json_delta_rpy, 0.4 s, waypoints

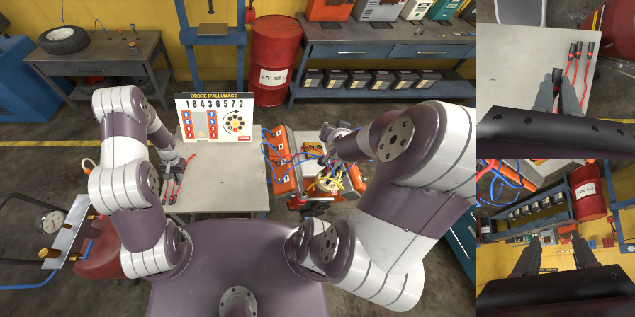R 452 -343 1259, 79 -32 -52, 37 93 0, 50. L 373 272 1011, -17 3 -99, 11 99 1, 15. Base. Head 0 57. Camera 12 0 1743, 54 0 -84, 0 -100 0

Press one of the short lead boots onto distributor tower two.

{"right": {"position": {"x": 8.9, "y": 86.8, "z": -12.5}, "rotation": {"roll": 0.4, "pitch": 1.1, "yaw": 12.5}}, "left": {"position": {"x": 51.7, "y": -7.3, "z": 122.2}, "rotation": {"roll": 4.3, "pitch": -23.0, "yaw": -13.0}, "grip": 0.00}, "base": {"forward": 0.0, "left": 0.2, "turn_left": 0.0}}
